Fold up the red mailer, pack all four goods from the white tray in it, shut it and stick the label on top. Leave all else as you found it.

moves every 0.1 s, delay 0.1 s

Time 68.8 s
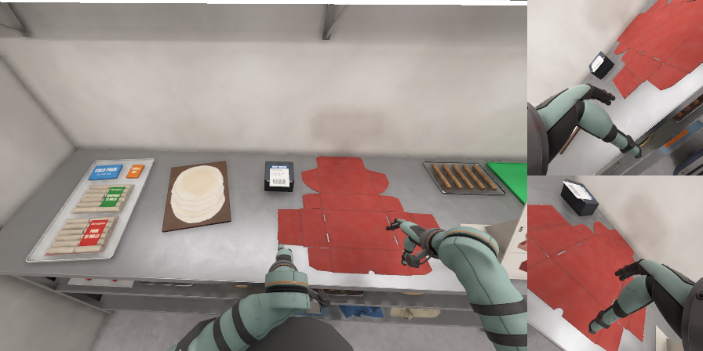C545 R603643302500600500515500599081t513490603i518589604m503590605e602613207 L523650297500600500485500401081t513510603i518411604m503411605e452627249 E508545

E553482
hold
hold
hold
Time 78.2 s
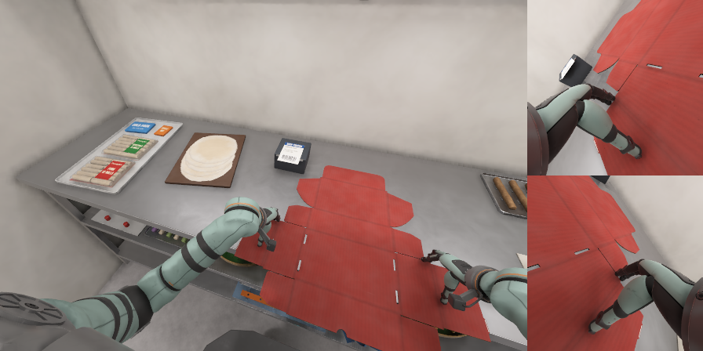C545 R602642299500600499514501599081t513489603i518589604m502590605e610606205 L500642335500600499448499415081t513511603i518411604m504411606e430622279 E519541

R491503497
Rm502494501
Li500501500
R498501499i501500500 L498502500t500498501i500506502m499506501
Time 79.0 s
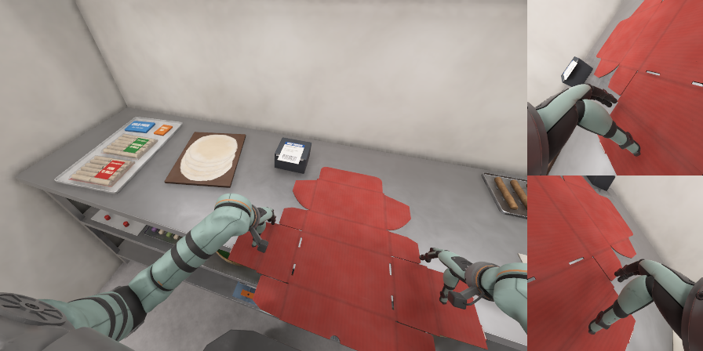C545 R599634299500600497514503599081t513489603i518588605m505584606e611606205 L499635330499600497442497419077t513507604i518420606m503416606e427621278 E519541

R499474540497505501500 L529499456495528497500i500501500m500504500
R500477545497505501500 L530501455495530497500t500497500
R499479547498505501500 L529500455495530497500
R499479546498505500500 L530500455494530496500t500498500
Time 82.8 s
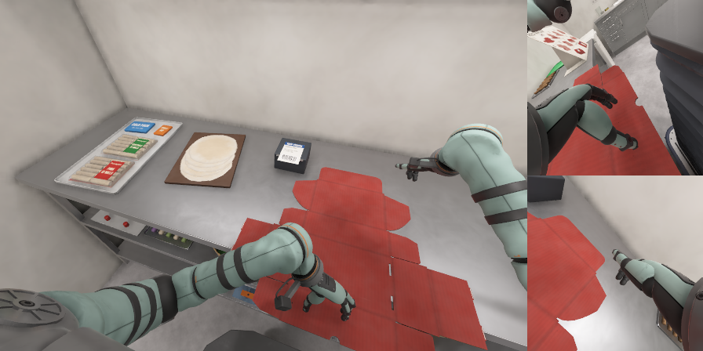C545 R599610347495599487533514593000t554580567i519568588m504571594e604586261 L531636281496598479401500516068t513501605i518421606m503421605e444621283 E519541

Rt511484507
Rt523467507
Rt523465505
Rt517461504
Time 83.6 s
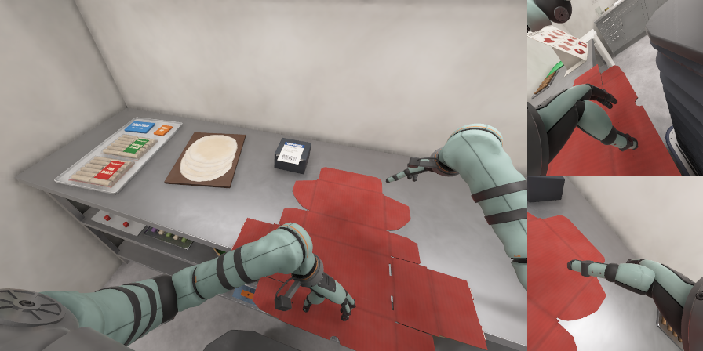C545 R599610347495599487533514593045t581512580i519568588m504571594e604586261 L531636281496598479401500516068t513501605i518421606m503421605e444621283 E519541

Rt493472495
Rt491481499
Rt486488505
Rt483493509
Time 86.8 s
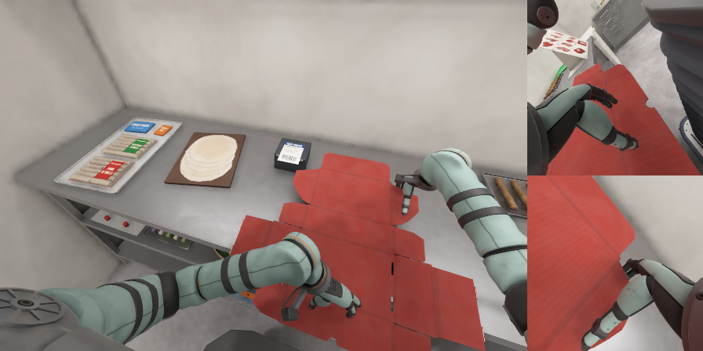C545 R603632353493598480533521592081t515475596i519568588m504571594e597587266 L535638283500600499401500517068t513501605i518421606m503419605e445620285 E519541

L506493511528500495500m500501500
L507497514529500495500
L509499517529500495500e499502495
L509502520529500495500e498501497
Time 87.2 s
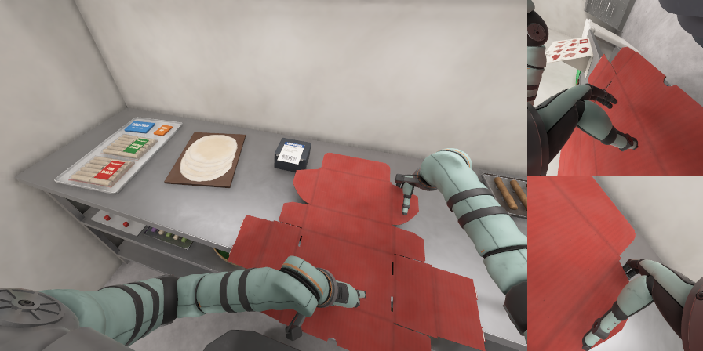C545 R603632353493598480533521592081t514475597i519568588m504571594e597587266 L540636292508589546401500516068t513501605i518421606m503420605e446621282 E519541

L509505521529500496500e497498504
L508507519526500496500
L507509516522501496500
L504512509513501498500
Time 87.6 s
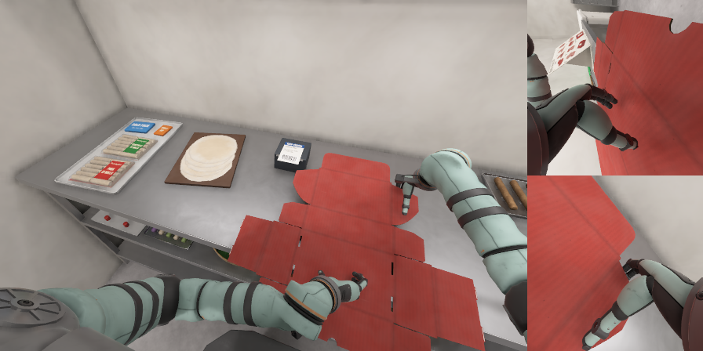C545 R603632353493598480533521592081t514475597i519568588m504571594e597587266 L543638300512567573401500516068t513501605i518421606m503420605e445621283 E519541

L500513503
L499510500
L499506501i502499500
Li504499500
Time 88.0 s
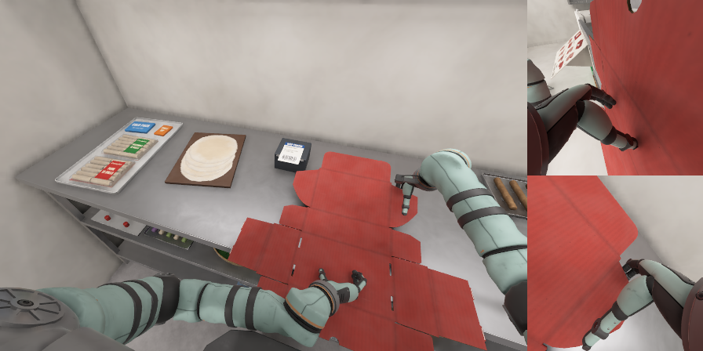C545 R603632353493598480533521592081t514475597i519568588m504571594e598587267 L545641302514561578401501517068t513501605i514421605m503420605e444621284 E519541

Li505499500
R499496499
R497481491501500500500 Li506499500
R494465482502500499500
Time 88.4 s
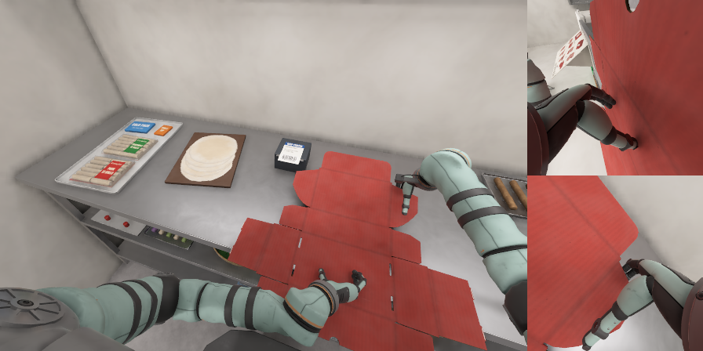C545 R603629352493598480533521592081t514475597i519568588m504571594e599588265 L545641302515561578402501517068t513501605i515421605m503420605e444621284 E519541

R493457476503499499500 Li505499500
R492457473502498500500 L499504501500499502500i506499500
R492461470500494500500
R492463467499490500500
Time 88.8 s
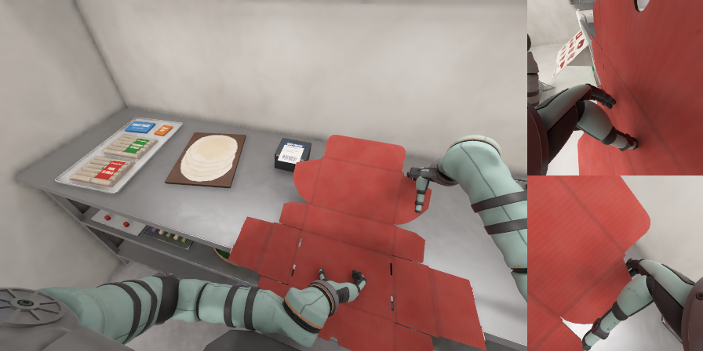C545 R600613343495599484531517594081t515475597i519569588m504571594e605589259 L545641302515561578402502517068t513501605i515420605m503420605e444621284 E519541

R493467464499485500500 Li507500501
R494471462499479501500
R495476461499474501500 Li507500501
R496480461499471500500 Li508500501
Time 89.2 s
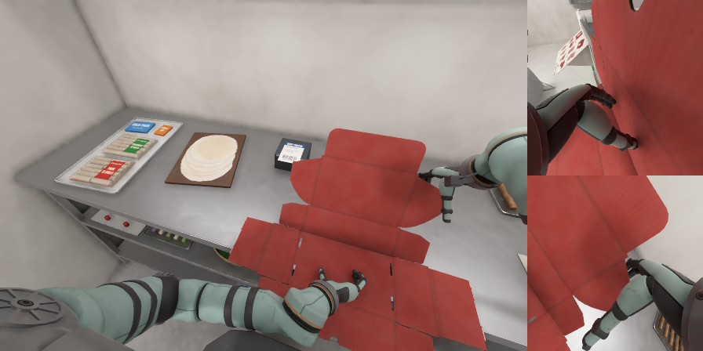C545 R596599325500599484500516599081t515475597i519569588m504571594e615587247 L545641302515561578401502517068t513501605i516420605m503420605e444621284 E519541

R496485464498469500500e513497480 Li508500500
R496490468498469501500e509499484 Li508500500
R496493471499469501500e507499485
R496496472499468501500e506499486 Li508500500
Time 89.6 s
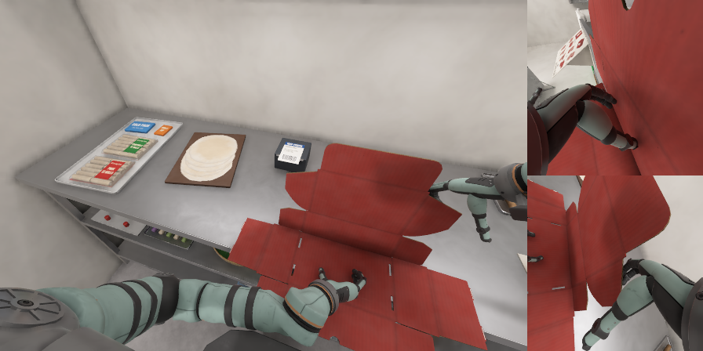C545 R595595312507599485461517591081t515475597i519569588m504571594e619587241 L545641302515560578401502517068t513501605i517420605m503420605e444621284 E519541

R495499473499468501500e505500488
R493503474499469500500e503502489
R490508478500471499500e499506492
R486514484501474499500e495512496
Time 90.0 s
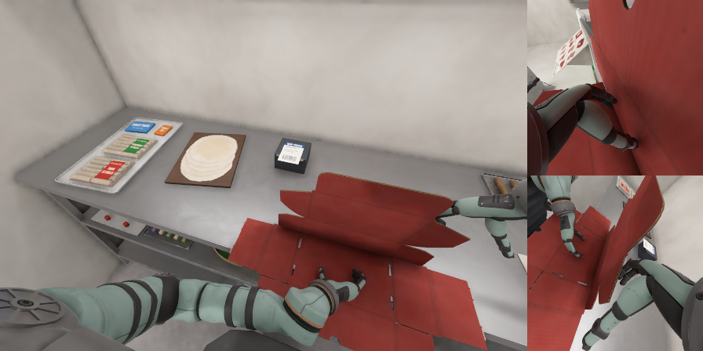C545 R593596301514598490424517563081t515475597i519568588m504571594e621588235 L545641303515560578401502517068t513501605i518420605m503420605e444621284 E519541

R482522493503481498500e487521499
R479528502505489497500e479529502
R481532504504494498500e475532500
R485535503e474532497
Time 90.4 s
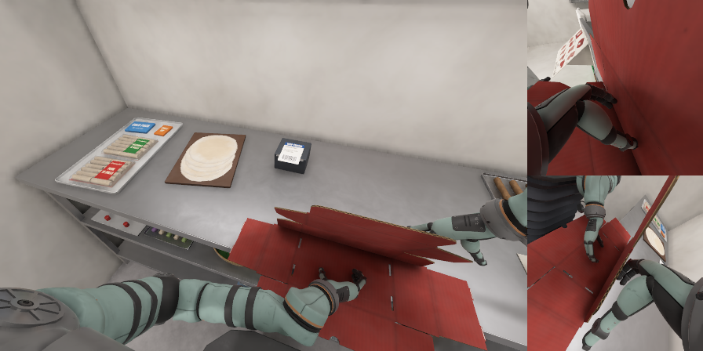C545 R584609300519598500411517543081t515475597i519567588m504571594e612600234 L545641303514560578401502517068t513501605i518420605m503420605e444621284 E519541

R490534503e474527495
R493532502e476524494
R495530500e477521493
R497528500
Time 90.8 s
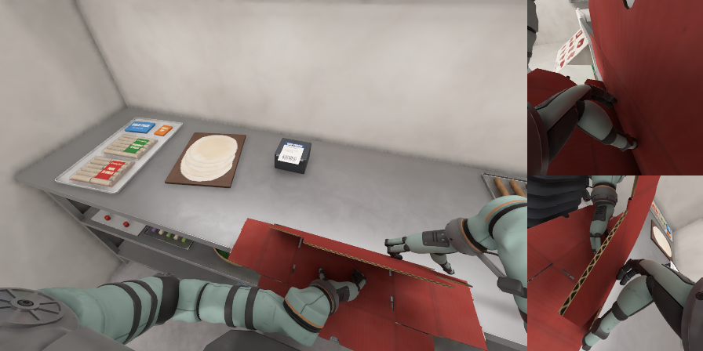C545 R581622301519598500411517542081t515475597i519567588m504571594e604609232 L545641303514560578401502517068t513501605i518420605m503420605e444621284 E519541

R498517500
R500506501500500499500
R505500510
R510499521
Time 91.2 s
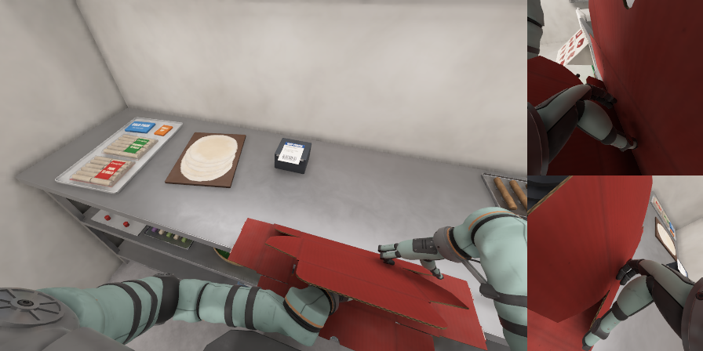C545 R581628303519598500411517542081t515475597i519567588m504571594e599613232 L545641303514560578401502516069t513501605i518420605m503420605e444621284 E519541

R511500526e494495523 Li507501501
R511501528e492495524
R510503528e492495523
R510505526e492495521
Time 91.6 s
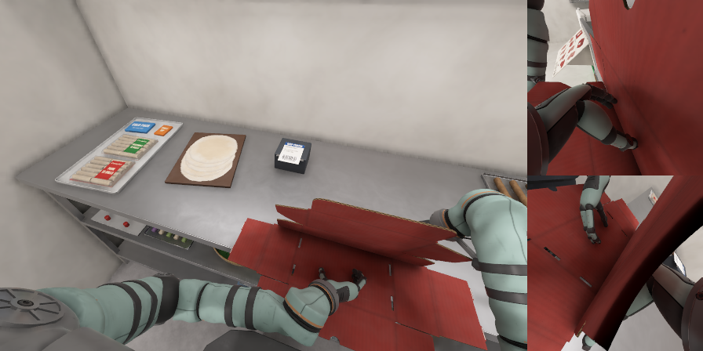C545 R586629314519598500411517542081t515475597i519567588m504571594e597611240 L545641303514560578401502517068t513501605i518420606m503420605e444621284 E519541

R518504520e497494516 Li507501500
R528496514 L499504500
R533489508501501500500 L498494500
R536486503501503501500 L495482501497499502500
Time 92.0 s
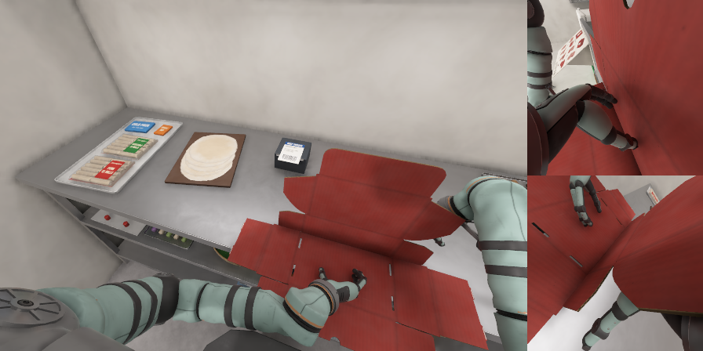C545 R597628321518598499411517542081t515475596i519567588m504571594e598605248 L544640302514561578401502517069t513501605i521420606m503420605e444621284 E519541

R540484496500508503500 L486479502490494500500i502501500
R543483490500513505500e518487495 L476483504481489497500i496500500e489503490
R544482486499515506500e517487493 L470488506478487495500i494500500e486504488
R543483486498515506500 L468490507477486495500e486505486
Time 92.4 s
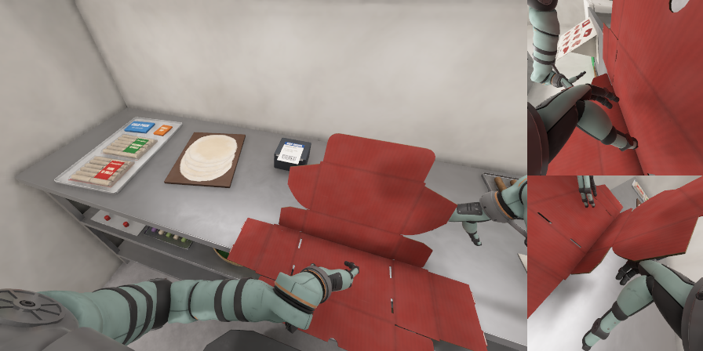C545 R615621318510599496418511557081t515475596i519567588m504571594e606599246 L535633304508577563400508502068t513501605i521421606m503420605e439622280 E519541

R527489492499510503500 L468491508476485495500i497500500e488505485
R509495497 L468491509476485495500e489503486
L468491508477486495500
R498498500500500500500 L467492508477486495500
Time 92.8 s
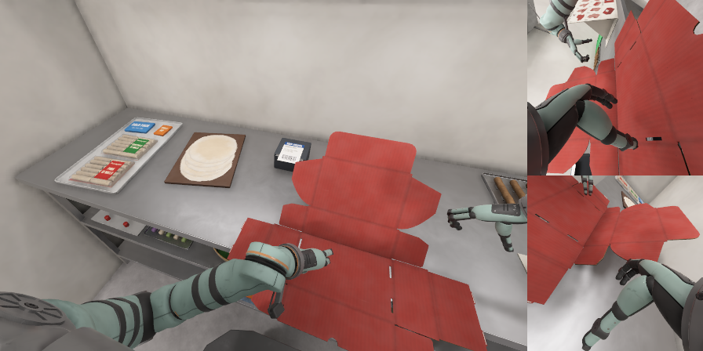C545 R623619316507600494423509564081t515475596i519567588m504571594e609596245 L523630307504593536403512481068t513501605i518421606m503420605e435624276 E519541

L467492508477486496500
L469492508478486496500
L480495505485491497500
L492498501
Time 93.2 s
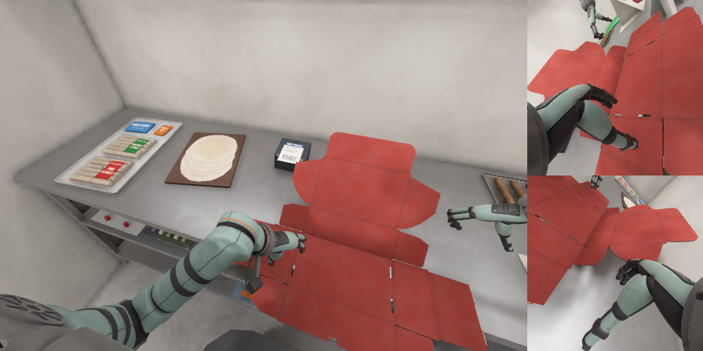C545 R623619316506600494423509564081t515475596i519567588m504571594e610596245 L510627309507600504410508458068t513501605i518421606m503420605e430624272 E519541

L498499500499499500500
hold
hold
Rt500501500i500502504
Rt499504502i499508513m500504504
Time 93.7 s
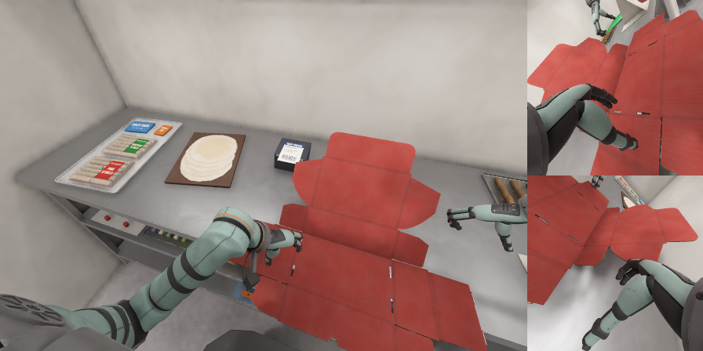C545 R623619316506600494423509564081t515475596i519567588m504571594e609596245 L510627309507600503410507457068t513501605i518421606m503420605e429624272 E519541

Rt499510505i499516516m500508507
Rt499513506i499517511m500513509
Rt499511505i499510505m500512507
hold
